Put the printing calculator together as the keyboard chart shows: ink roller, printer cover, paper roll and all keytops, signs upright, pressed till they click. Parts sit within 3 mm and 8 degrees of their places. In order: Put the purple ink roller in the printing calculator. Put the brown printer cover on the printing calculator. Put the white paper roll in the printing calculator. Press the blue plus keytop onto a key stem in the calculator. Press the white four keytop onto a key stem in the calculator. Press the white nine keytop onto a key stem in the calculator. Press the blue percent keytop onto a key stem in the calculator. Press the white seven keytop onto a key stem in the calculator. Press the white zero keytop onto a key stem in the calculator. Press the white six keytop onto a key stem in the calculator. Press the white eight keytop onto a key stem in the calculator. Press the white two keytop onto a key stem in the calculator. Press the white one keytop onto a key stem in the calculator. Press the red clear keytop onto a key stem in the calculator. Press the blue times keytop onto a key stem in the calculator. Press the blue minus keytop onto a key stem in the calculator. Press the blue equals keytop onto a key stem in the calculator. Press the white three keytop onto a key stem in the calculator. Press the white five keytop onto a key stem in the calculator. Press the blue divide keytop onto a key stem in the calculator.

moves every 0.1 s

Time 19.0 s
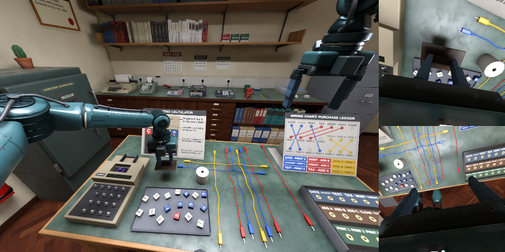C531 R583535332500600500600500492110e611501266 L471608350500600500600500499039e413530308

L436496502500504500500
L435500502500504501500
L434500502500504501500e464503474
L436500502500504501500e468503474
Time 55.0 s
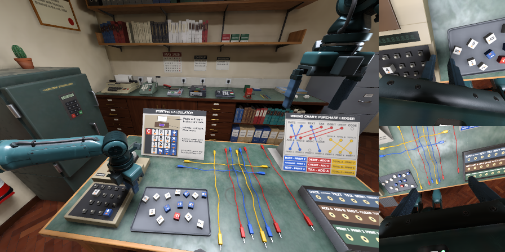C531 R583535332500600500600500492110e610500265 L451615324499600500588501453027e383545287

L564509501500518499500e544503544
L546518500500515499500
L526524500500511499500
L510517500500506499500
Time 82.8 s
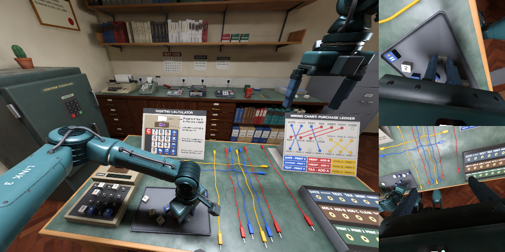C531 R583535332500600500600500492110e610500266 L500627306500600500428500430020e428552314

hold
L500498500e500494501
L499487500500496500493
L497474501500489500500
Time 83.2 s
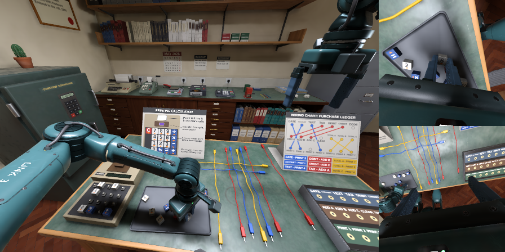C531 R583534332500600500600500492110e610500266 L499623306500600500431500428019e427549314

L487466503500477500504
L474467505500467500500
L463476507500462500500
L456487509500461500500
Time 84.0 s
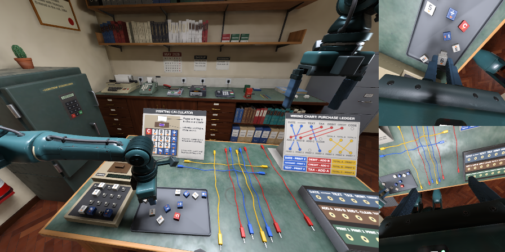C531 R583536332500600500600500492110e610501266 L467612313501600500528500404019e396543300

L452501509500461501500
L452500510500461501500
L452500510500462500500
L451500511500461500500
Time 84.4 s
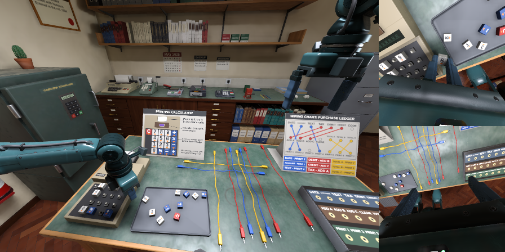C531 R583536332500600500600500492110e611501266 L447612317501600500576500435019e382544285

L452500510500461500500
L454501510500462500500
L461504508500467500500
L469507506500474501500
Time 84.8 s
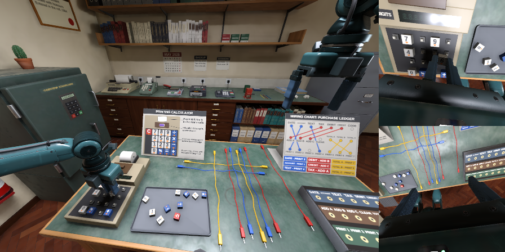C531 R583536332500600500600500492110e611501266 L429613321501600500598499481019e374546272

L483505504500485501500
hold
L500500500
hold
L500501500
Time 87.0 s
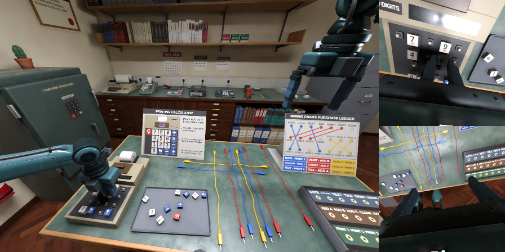C531 R583536332500600500600500492110e611501266 L426619321500600500599501489024e373548271

L502486500500501499503e499494500
L515489500500505500500e504496508
L529496500500510500500e511498521
L544499501499514500500e520496534
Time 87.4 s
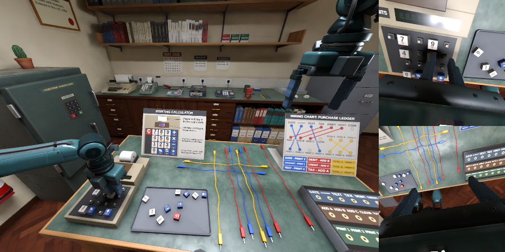C531 R583535332500600500600500492110e611500266 L435615322500600500598500479027e375546275

L552501501499517500500
L553505501500518500500
L549511501500517500500
L532519501500514500500
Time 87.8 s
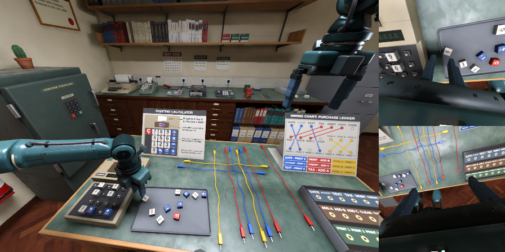C531 R583535332500600500600500492110e610500266 L455617322499600500590500456027e387545291

L515522500500511499500
L504515500
L501506500
hold
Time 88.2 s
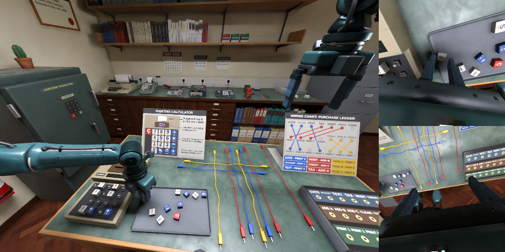C531 R583535332500600500600500492110e610500266 L458623322500600500586500450027e390548294

hold
L500505500
L500510500
L500512500
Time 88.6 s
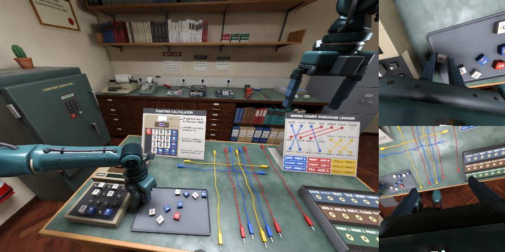C531 R583535332500600500600500492110e610500266 L458625322500600500587500450027e390549295

L500509500
L500506500
L500502500500500500486
hold
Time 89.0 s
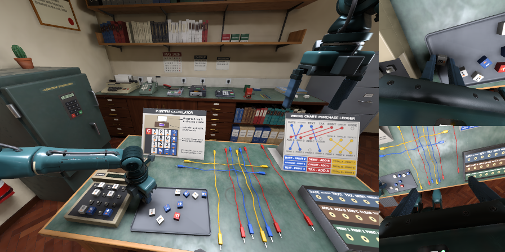C531 R583535332500600500600500492110e610500266 L458627322500600500587500450022e391551295

hold
L500500500
L500498500500501500500
L499486500500505500493
L496472501500512500500
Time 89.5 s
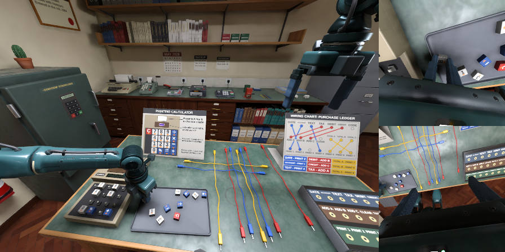C531 R583535332500600500600500492110e610500266 L458625322500600500585500447019e390550294

L482465504501524501504e486481487
L468467506500534501500e479481477
L455477509500539500500
L448488510500541500500
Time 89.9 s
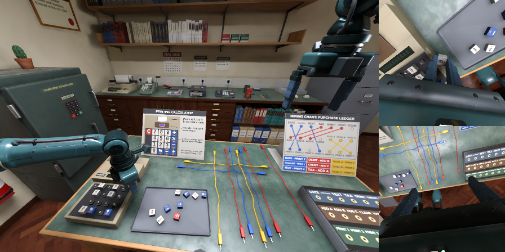C531 R583536332500600500600500492110e611501266 L446613324500600500555500416019e382544286

L446495511500541500500
L447499511500540501500
L455504509500535501500
L467507507500527501500
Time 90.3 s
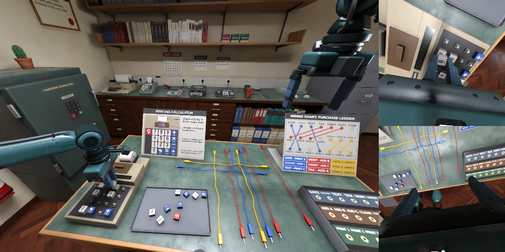C531 R583536332500600500600500492110e611500266 L425612329501600500503500400019e375545274

L482506504501516501500
hold
hold
hold
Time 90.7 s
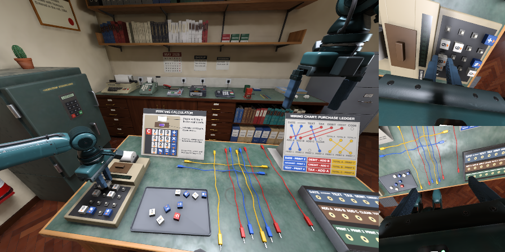C531 R583536332500600500600500492110e611500266 L420614330500600500489500401019e374545272

L500505500
L500509500
L500510500
L500509500
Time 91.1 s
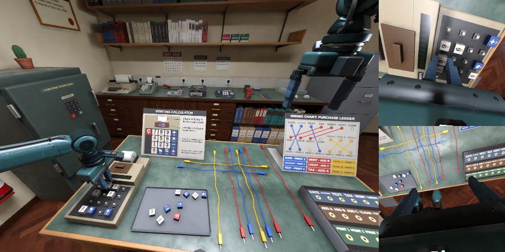C531 R583536332500600500600500492110e611500266 L420616330500600500489500401019e374546272

L500511500
L500511500
L500508500
hold
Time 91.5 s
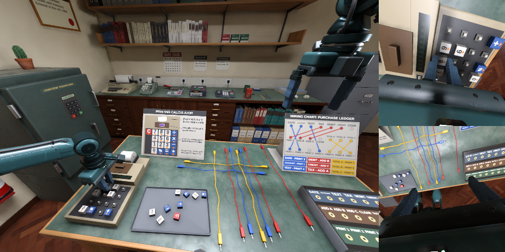C531 R583536332500600500600500492110e610501266 L420619330500600501489501401019e374547273

hold
L500503500
L500500500499500500510
L500500500499500500505
L500498500
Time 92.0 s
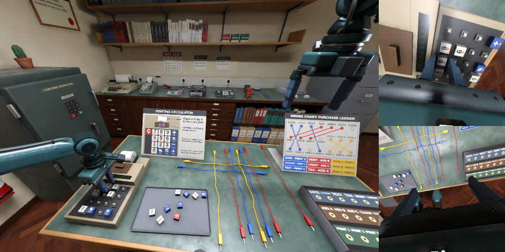C531 R583536332500600500600500492110e611500266 L420619329500600499489499401029e374546273

Re500501500 L500491501e499494499
L503486500501500500503
L516489499500503500500
L531496498500507500500
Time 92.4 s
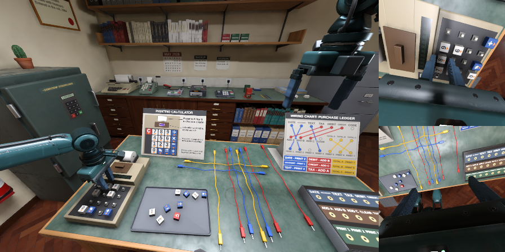C531 R583535332500600500600500492110e611500266 L422614330500600500488500401027e375544274

L547499498500510500500
L557500498500512500500
L562500497500513500500e528497539
L562500497500513500500e533497540
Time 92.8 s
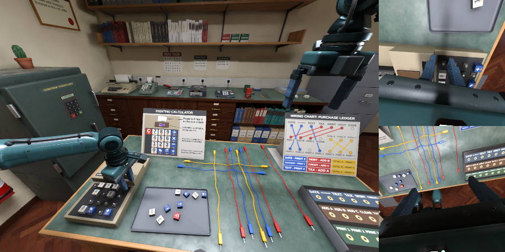C531 R583535332500600500600500492110e610500266 L444614329499600500472500404027e384544287

L562500497500513500500e539497540
L562501496500513499500e542499537
L562500496500513499500
L562499497500513500500
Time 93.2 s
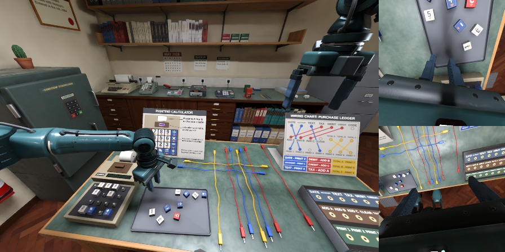C531 R583535332500600500600500492110e610500266 L470614327500600500454500411027e401543303

L562500497500513500500
L561501497500513499500e552503523
L559506497500513499500e553505519
L554511497500512499500e552506514
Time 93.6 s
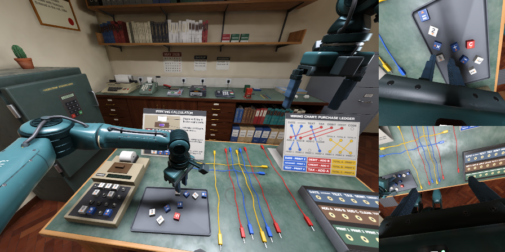C531 R583535332500600500600500492110e611501266 L496615326500600500438500421027e423545313

Re500502500 L537519498500510500500e537511508
L520522499500507500500
L507516500500504499500
hold
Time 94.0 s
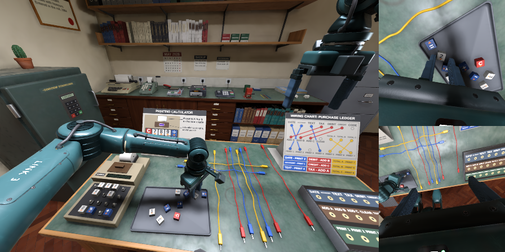C531 R583535332500600500600500492110e611501266 L507622325500600500430499429027e434549315

hold
hold
L500506501
L500511501
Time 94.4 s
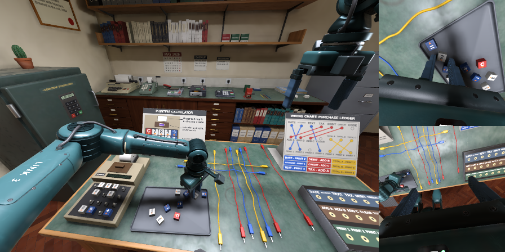C531 R583535332500600500600500492110e611501266 L507624326500600500430500429027e434550315

L499512500
L500509500
L500506500
L500502500500500500486
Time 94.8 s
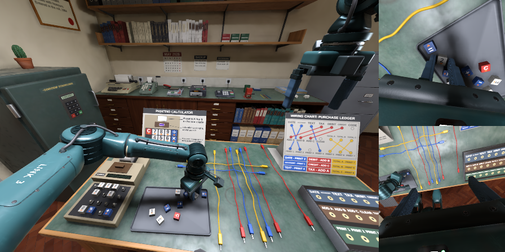C531 R583535332500600500600500492110e611501266 L506627325500600500430500429027e435552315

hold
hold
hold
L500498500
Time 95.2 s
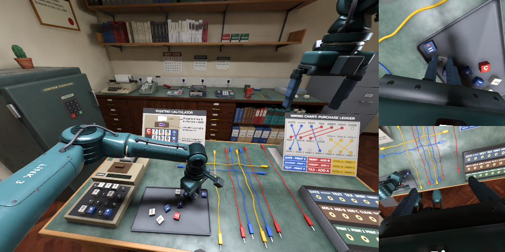C531 R583535332500600500600500492110e611501266 L506627325500600500430500429019e435552315

L499486500500496500493
L496473500500490500500
L483465498500478500504
Re500499500 L466466496500467500500e465478493
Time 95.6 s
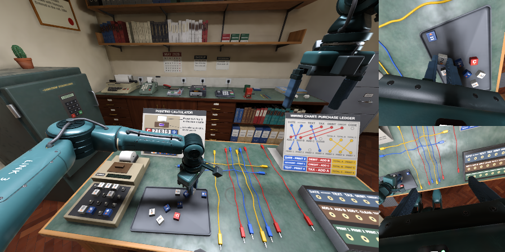C531 R583535332500600500600500492110e610501266 L501616325500600500447500415019e430548315

L453476494500462500500
L445488493499461500500
L442497493499460501500
L441500493499460501500
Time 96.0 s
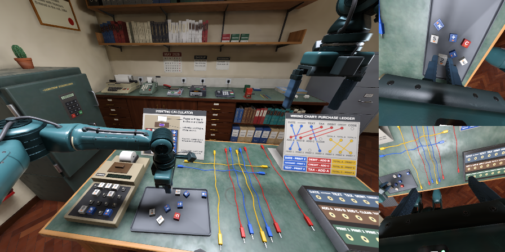C531 R583535332500600500600500492110e611501266 L479611322500600500502500400019e409543308

L441501492499460500500e450498468
L440501493500460500500e452498463
L440500493500460500500e454499458
L441500493499461500500
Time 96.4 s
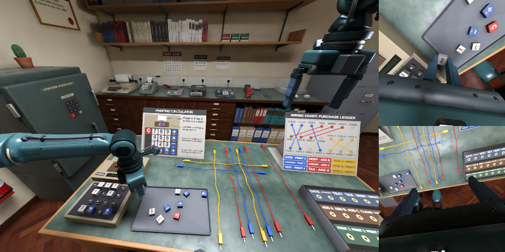C531 R583535332500600500600500492110e610500266 L454610319501600501557500418019e388542292

L442499493499461500500
L441501492499460501500
L441501492500461501500
L445501493500463500500
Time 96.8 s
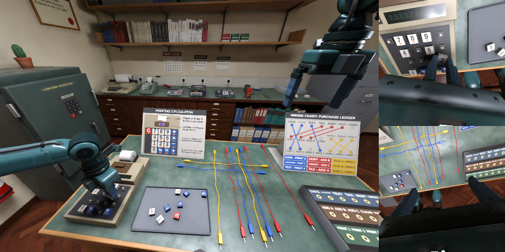C531 R583535332500600500600500492110e610500266 L430611316500600500592500461019e374544271

L455504495500469500500
L468507496500477501500
L482505498500487501500
L494502500
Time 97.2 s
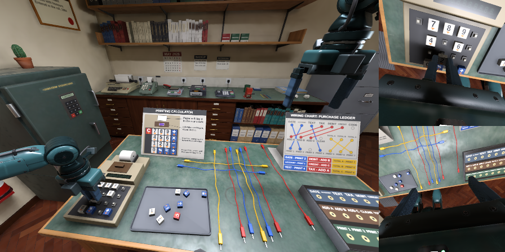C531 R583535332500600500600500492110e610500266 L418612315500600500599500489019e369546259

hold
hold
L500505500
L501509500
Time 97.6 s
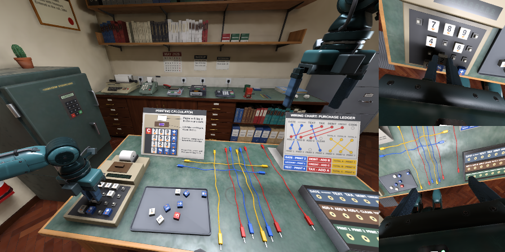C531 R583535332500600500600500492110e610500266 L418614315500600500599500489019e369546259

L501510500e501498503
L500509500
L500510500
L500513500
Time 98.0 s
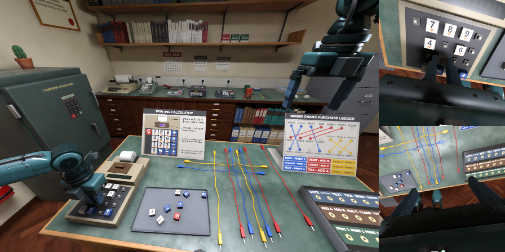C531 R583536332500600500600500492110e611501266 L418618315500600500599500489019e369547260

hold
L500508500
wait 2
L500504500
L500501500499500499510
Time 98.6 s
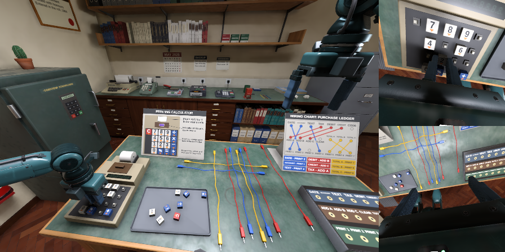C531 R583536332500600500600500492110e611501266 L418618315500600500599500489021e369547260

L501500500499500500505
L501498501500500500500
L500491500
L502485500500499500503
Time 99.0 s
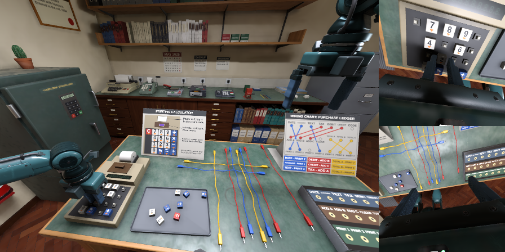C531 R583535332500600500600500492110e611501266 L418616315500600500599500489024e369547260

L516489498500497500500
L533496497500495500500
L548500496500493500500e513497536
L557500495500491500500e520496546
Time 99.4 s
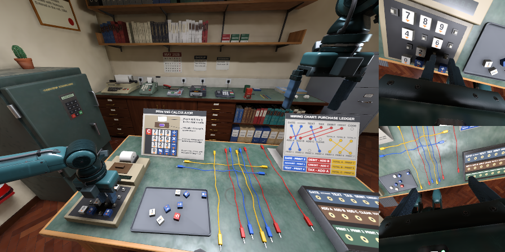C531 R583536332500600500600500493110e611501266 L433615314500600500600500497027e372546268

L562500494500490500500e528497550
L563501493500490500500e532500552
L560505494500490499500e539503550
L555511495500491499500e539505543
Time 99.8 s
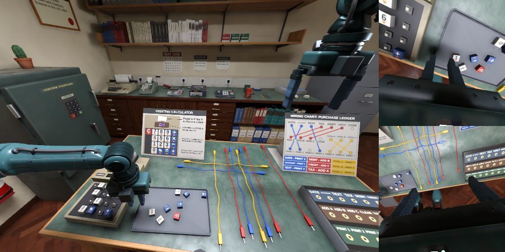C531 R583535332500600500600500492110e610501266 L459616311499600500599501512027e386545290

L539519496500492499500
L521523498500494499500
L507516499
L502506500
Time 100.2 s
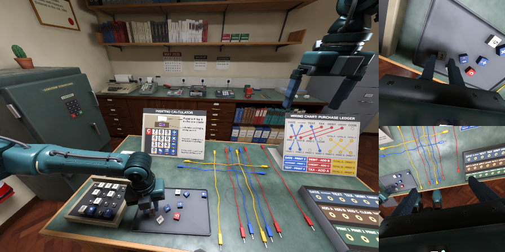C531 R583535332500600500600500492110e611500266 L467623310500600500598500518027e395549299

hold
L500500501500500500500
L499501500
L500505500
L500510499
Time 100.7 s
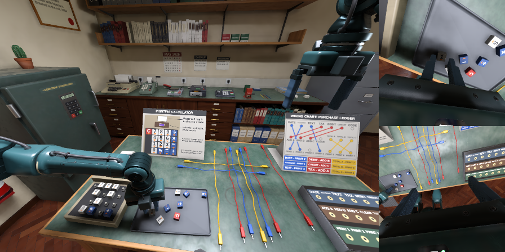C531 R583535332500600500600500492110e611501266 L467623310500600500598500518027e395550299

L500511500
L500509500
L500505500
L500502500500500500486
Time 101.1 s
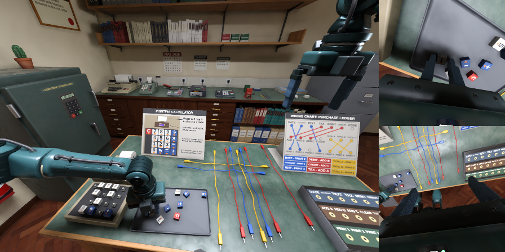C531 R583535332500600500600500492110e611500266 L467627310500600500598500518027e396552299

hold
hold
hold
L500498500
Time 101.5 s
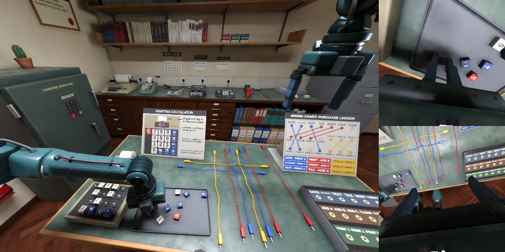C531 R583535332500600500600500492110e611500266 L467627310500600500598500518019e396552299

L499486500500501500493
L495473500500502500504
L480464502500505500500
L463465503500507500500
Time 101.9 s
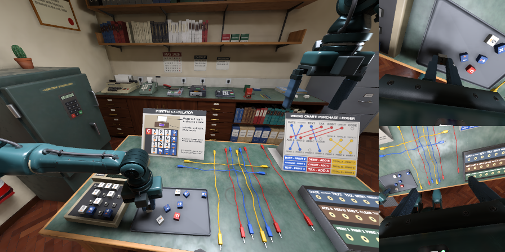C531 R583535332500600500600500492110e610500266 L464618310500600500599500515019e391547296

L447476505500508500500e461486456
L439489506500508501500e460494449
L435497506500509501500e466500446
L435500506500509501500e473501447
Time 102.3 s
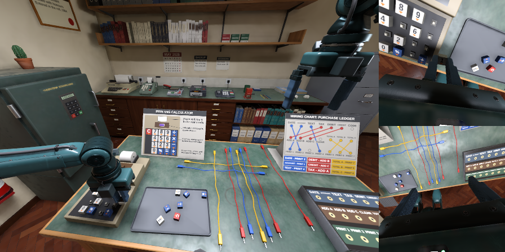C531 R583536332500600500600500492110e611501266 L440611313500600501600500503019e376544275

L436500506500508500500
L440501506500508501500
L450504505500507501500
L465507504500505501500
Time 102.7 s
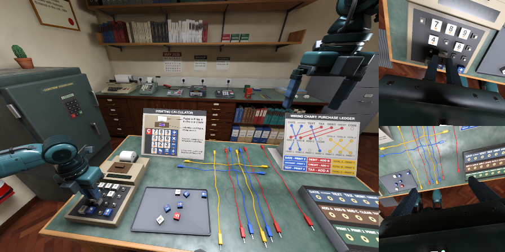C531 R583535332500600500600500492110e611501266 L416612315501600500600500492019e369546257

L482506503
L494502501
hold
hold
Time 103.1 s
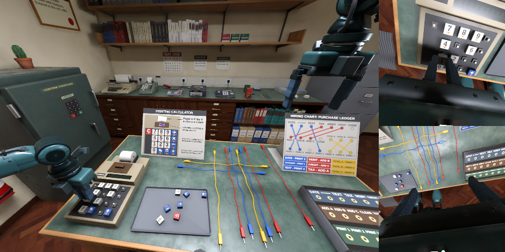C531 R583535332500600500600500492110e611501266 L411613316500600500599500490019e368546255

L501505500
L500509500
L500510500
L500507501
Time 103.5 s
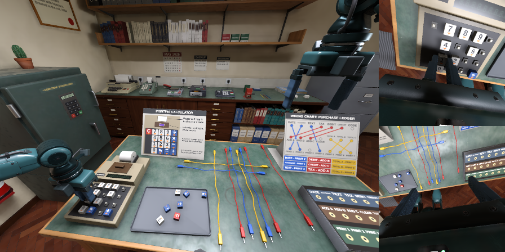C531 R583535332500600500600500492110e611501266 L411616316500600500599500490019e368546255

L500504501500501500500
L500502500
hold
hold
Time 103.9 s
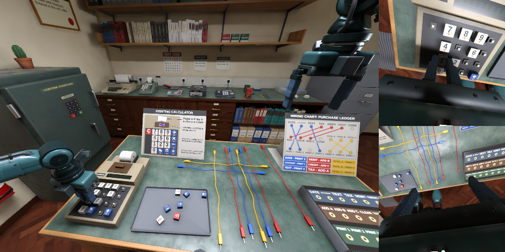C531 R583535332500600500600500492110e611501266 L411617316500600500599500489019e368546256

L500500500500500500510
L500500500500500500504
hold
hold
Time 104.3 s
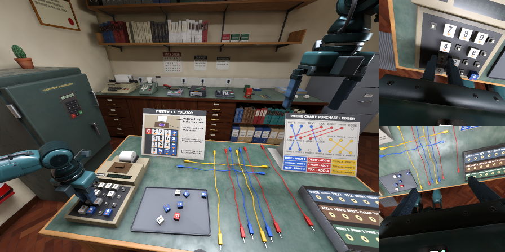C531 R583535332500600500600500492110e611501266 L411617316500600500599500489023e368546256

L500499500
L500497500
L500495500
hold
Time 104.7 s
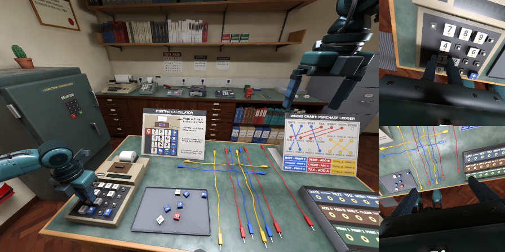C531 R583535332500600500600500492110e611501266 L411616316500600500599500489023e368546255

hold
hold
L500500500500500500490
hold
hold
